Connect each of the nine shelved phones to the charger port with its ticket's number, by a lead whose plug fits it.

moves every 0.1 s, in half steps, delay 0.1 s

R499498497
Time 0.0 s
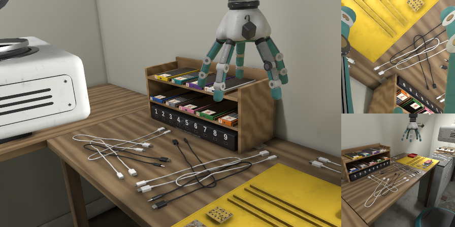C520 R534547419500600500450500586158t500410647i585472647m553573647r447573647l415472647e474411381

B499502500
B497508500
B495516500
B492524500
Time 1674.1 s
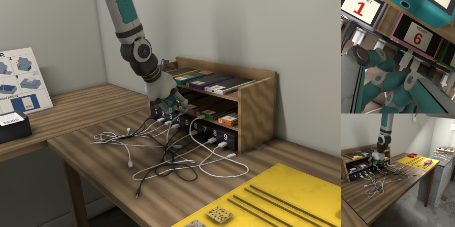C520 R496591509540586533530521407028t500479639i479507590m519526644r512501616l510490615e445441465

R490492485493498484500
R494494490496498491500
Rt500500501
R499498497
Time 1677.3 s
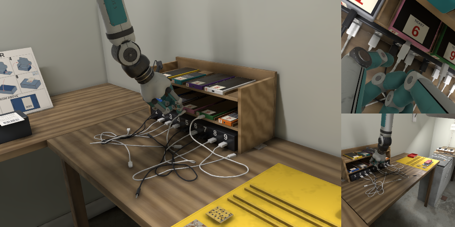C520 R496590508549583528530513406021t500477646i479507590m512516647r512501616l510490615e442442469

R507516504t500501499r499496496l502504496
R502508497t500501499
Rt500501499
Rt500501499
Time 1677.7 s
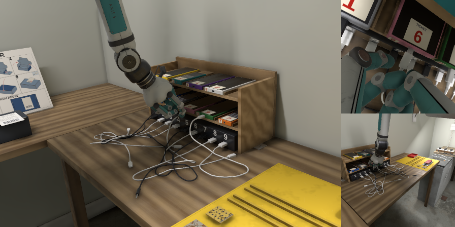C520 R498594510552582524525512404020t500478645i479507590m512516647r512501616l510490615e441447471

R498498499t500502499
Rt500502499
R498500499
R501502498
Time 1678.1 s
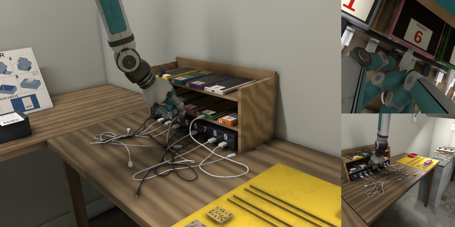C520 R497595510552582524526512404019t500481643i479507590m512516647r512501616l510490615e441447471

hold
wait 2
Rt500502502m498498500
hold
hold
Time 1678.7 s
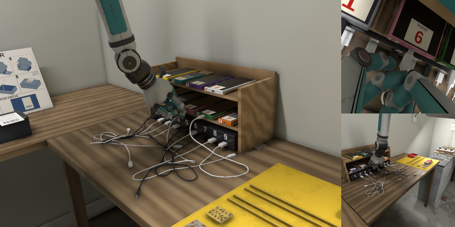C520 R498595510552582524526512404017t500482644i479507590m511516647r512501616l510490615e441447471

Rt500502501m499498500
Rt500502501m499498500
Rt500502501m499498500
Rt500502501m498498500
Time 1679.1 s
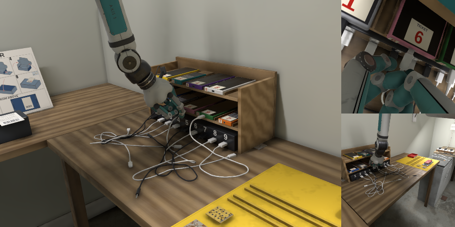C520 R498595510552582524526512404014t500484646i479507590m510513647r512501616l510490615e441447471

Rt500503501
Rt500504500m498498500
Rt500505499
Rt500507497m499498500
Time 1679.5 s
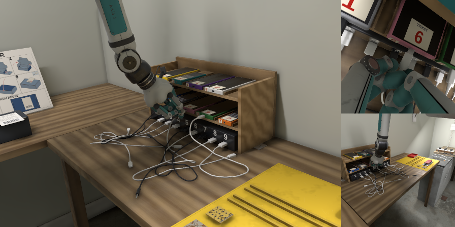C520 R498595510552582524526512404010t500488647i479507590m508512647r512501616l510490615e441447471

Rt500508496m499498500
Rt500508496
Rt500508496m500497500
Rt500508496
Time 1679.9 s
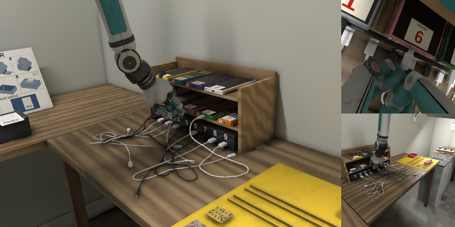C520 R498595510552582524526512404006t500493644i479507590m508512648r512501616l510490615e441447471

Rm499496498
Rt500508495l502504496
hold
Rm499496499
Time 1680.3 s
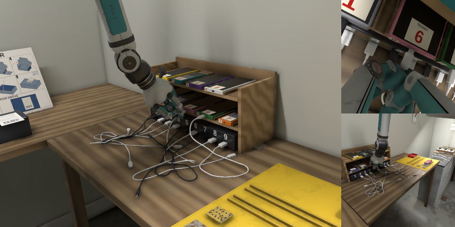C520 R498595510552582524526512404005t500494644i479507590m508512648r512502616l510491615e441447471

Rt500507496
Rt500504498r499496496
hold
hold
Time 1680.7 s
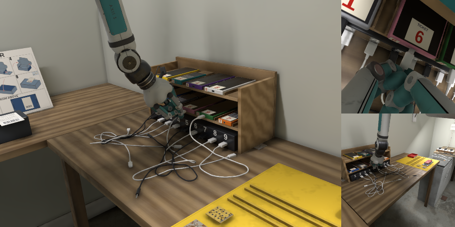C520 R498595510552582524526512404004t500496643i479507590m508511648r512502616l509491615e441447471

hold
R498496499501498498500
hold
R501496498500498496500
R501496498
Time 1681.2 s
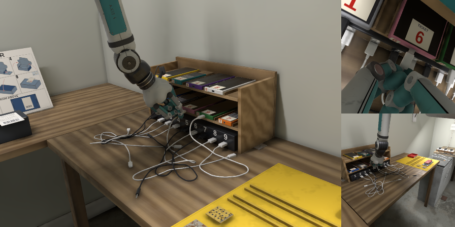C520 R497595510553581525526512404004t500496643i479507590m508511648r512503616l509491615e441447471

R500494500500498496500
R500494500500498496500
R502494501500498496500
R503494499500498496500
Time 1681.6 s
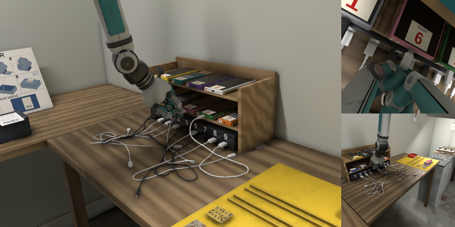C520 R497594510555580525528511405003t500496643i479507590m507512648r512503616l509491615e440447472

R503494499500498496500
R502494501500498496500
hold
Rt500497501l502504496
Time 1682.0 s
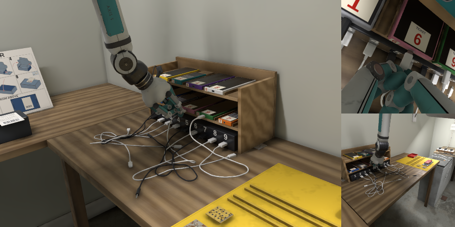C520 R497593510557578526530510405003t500497643i479507590m507512648r512503616l509491615e440447472

Rt500496501
Rt500496501
Rt500499500
Rt500503498
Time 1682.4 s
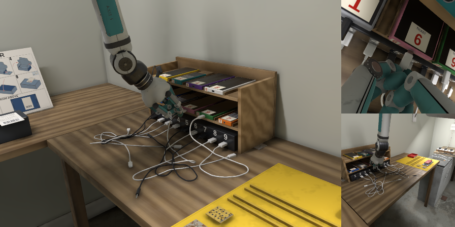C520 R497593511557578526530510405004t500494643i479507590m506511648r512503616l509491615e440447472

Rt500506496
Rt500505498
R501496498498500499500t500506496
R503496499t500505497
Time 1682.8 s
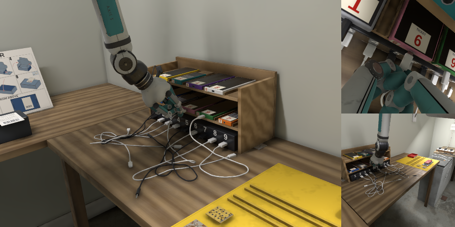C520 R498593511557578526530509405003t500496642i479507590m506512648r512503616l509491615e440447472

R503496499499498497500t500503498
R503498499497498496500t500502499
R503500499t500500499
R502500501498498499500
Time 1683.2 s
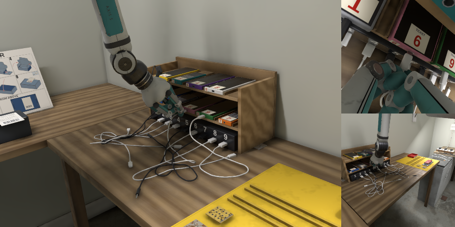C520 R498593511558577525531507405003t500497641i479507590m506513648r511503616l509491615e440447473

R503500502499498497500
R503498502497498496500
R503496504t500504498
R503494504499498497500t500505497
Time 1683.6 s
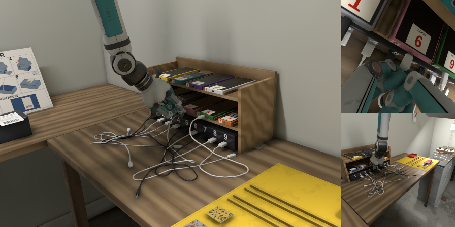C520 R498594511559577524532505405004t500496641i479507590m505513648r511503616l509491615e439448473

R503494504499498497500t500506497
R503494502498498499500
R504496500498498499500t500506496
R504498500t500505497
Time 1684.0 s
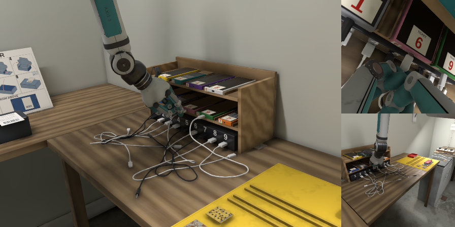C520 R498593511559577524533504406003t500497641i479507590m504513648r511503616l509491615e439448473

hold
hold
R503496502499498497500t500501500r499494495l502506494
R505496503497498496500t500503499
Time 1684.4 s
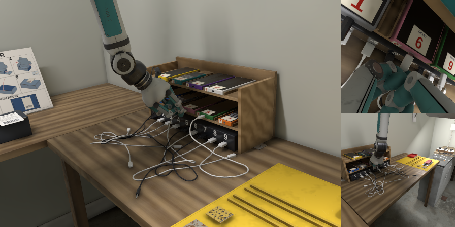C520 R498593511560577523533503406003t500497641i479507590m505513648r512503616l509492615e439448473

R505496503496498495500t500504498
R507496504t500504497r499494495
R508498502497498496500t500502499
R508498502496498495500t500499500
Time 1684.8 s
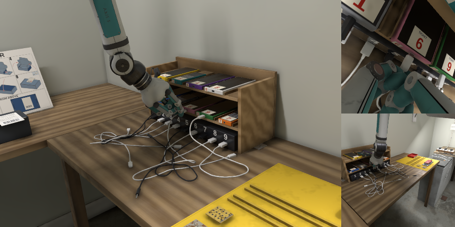C520 R498594511561576522534499406003t500498640i479507590m504514648r511503616l509492615e438449474

R507498504497498494500
R506496506497498494500
hold
R506494506497498496500
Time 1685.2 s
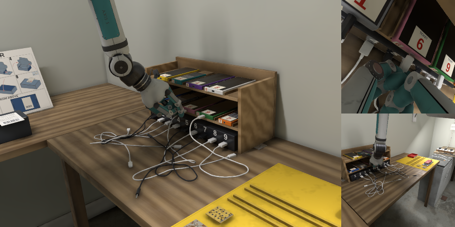C520 R498594511563575520536495407003t500497640i479507590m504514648r511503616l509492615e438450475

R506494506496498495500
R508492507496498495500
R509494505
hold
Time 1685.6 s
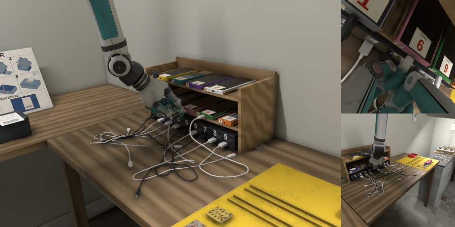C520 R498594512564575518536492407003t500497640i479507590m503514648r511503616l509492615e437450476

R508498502
hold
hold
hold
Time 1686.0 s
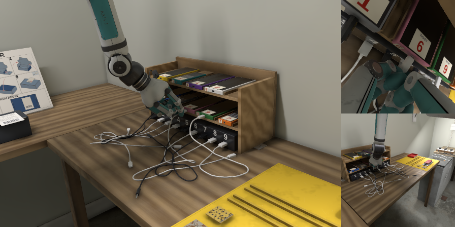C520 R498594512564574518536491407003t500497640i479507590m503514648r511503616l509492615e437451476

R506494501
R508492502
hold
R509496500
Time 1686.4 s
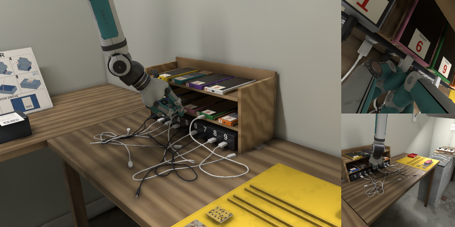C520 R498593512564574518536491407003t500497640i479507590m503513648r511503616l509492615e437450476

hold
hold
R508496502
hold
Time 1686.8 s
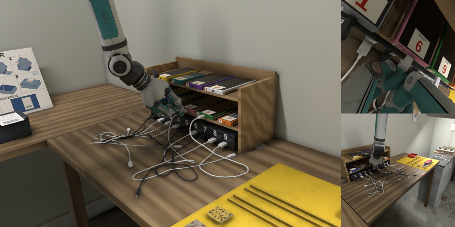C520 R499593512564574518537491407003t500497640i479507590m503513648r511503616l509492615e437450476

R510496503
R509494505
R510492503t500503498
R510492503
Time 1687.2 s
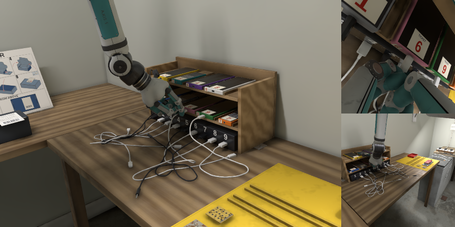C520 R499593512564574518536491407003t500497640i479507590m504514648r511503616l509492615e437450476

hold
R508496502t500502498
hold
Rt500503498
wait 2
R506496501506500501500t500503499r498488488l505511488
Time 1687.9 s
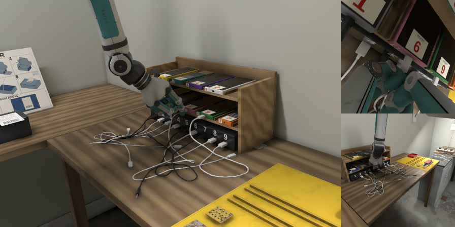C520 R499593512564574518536491407003t500498639i479507590m504514648r511503616l509492615e437450475

R504496500512500507500t500506497
R502496497513500510500t500508495
R500496496513500510500t500509494
R498496495513500510500t500510492
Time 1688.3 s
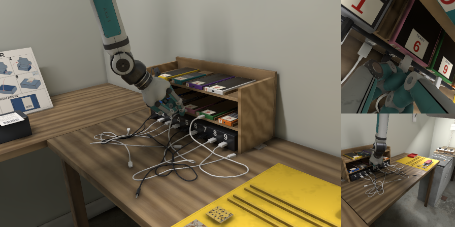C520 R499593512561576524536500407003t500498640i479507590m504514648r511503616l509492614e439448473

R497498494511500509500t500511491
R498498495
R500498496503498502500
R499498497
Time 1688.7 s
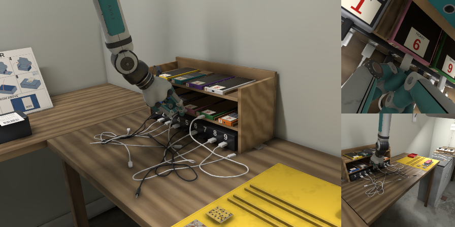C520 R498593511557577528536507407002t500499639i479507590m506514649r511503616l509492614e441447472

hold
hold
hold
Rt500498501r498488489
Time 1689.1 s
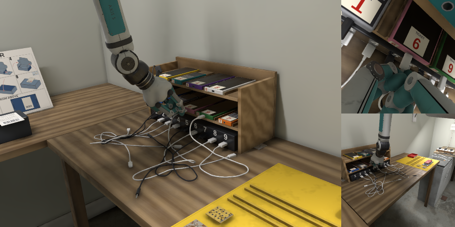C520 R498593511556577529537508407002t500501637i479507589m506513649r511504616l509493614e441447471

Rt500490505m505506500
Rt500488502
Rt500487503m505506500
Rt500487503m506506500
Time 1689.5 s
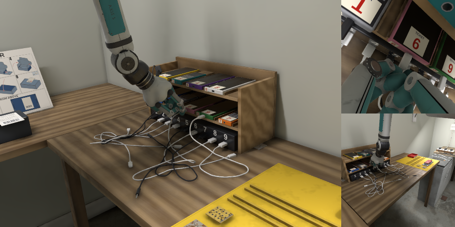C520 R498593511557577529537508407008t500493640i479507590m509515648r511503616l509492614e441447471

Rt500487502m506505500
Rt500487501m506506499
Rt500487501m503503499
Rt500490500
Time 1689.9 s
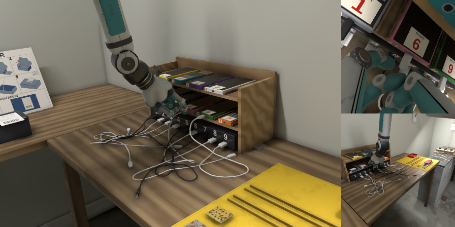C520 R498593511557577529537508407024t500477642i479507590m515521648r511503616l509492614e441447471

Rt500495498
Rt500499498
Rt500502497
hold
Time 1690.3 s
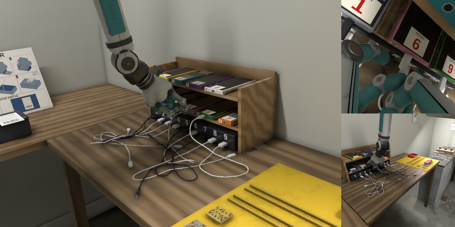C520 R498593511556577529537508407030t500469640i479507590m516523647r511503616l509492614e441447471

Rt500501499
R499496497t500499501r498485487l506513486
R493488492499500506500t500499502
R485480485498498515500t500499502
R482474483497496517500t500499502
R481476480497498517500t500498501r498485486
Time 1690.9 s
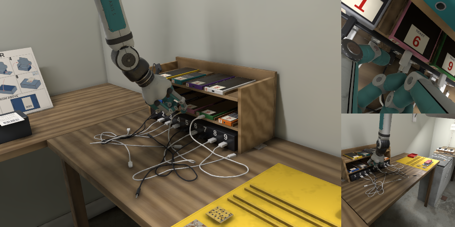C520 R496590509551581529537510408031t500469641i479507590m516523647r511503616l509492615e441441469

R489484487499498511500t500498501
R497492494500498504500t500498501
Rt500498502
Rt500498502
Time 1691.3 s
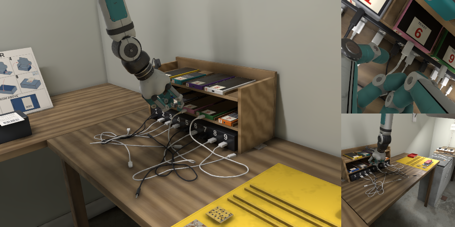C520 R494588507545585529538511408032t500467643i479507590m516523647r511503616l509492615e442438467

R498498499500502500500t500501500r499494495l503506494
R503502502501504498500t500501500
R508506507503508495500
R510512510502514492500
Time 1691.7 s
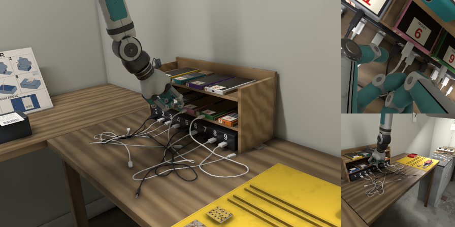C520 R495588508546584528536511408033t500466644i479507590m516523647r511503616l509492615e442438468

R512516511501516489500
R513516510501512489500
R509514505501508494500
R503510502
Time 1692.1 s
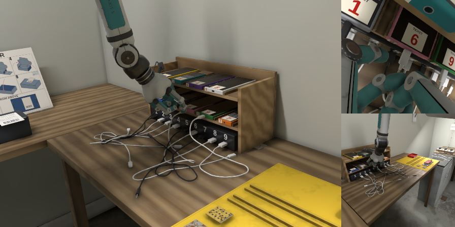C520 R498592511554580524527510404033t500466644i479507590m516523647r511503616l509492615e440446472

R501508498
R501502498
hold
hold
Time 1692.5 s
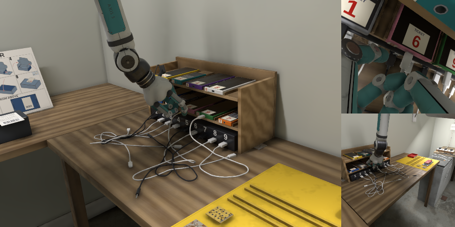C520 R498593511555580524526510404033t500466644i479507590m516523647r511503616l509492615e440447472

Rt500508500m498497501
Rt500503503
Rt500503503
Rt500503503m498497501
Rt500503502m498497500
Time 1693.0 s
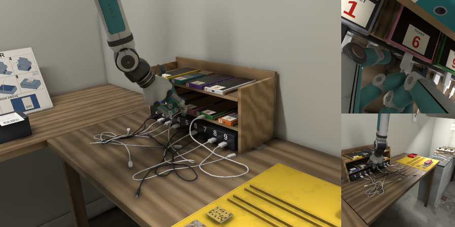C520 R498593511555580524526510404028t500470646i479507590m515520648r511503616l509492615e440447472

Rt500503502m498497500
Rt500503502m498497500
Rt500504502m498497500
Rt500506500m498497500
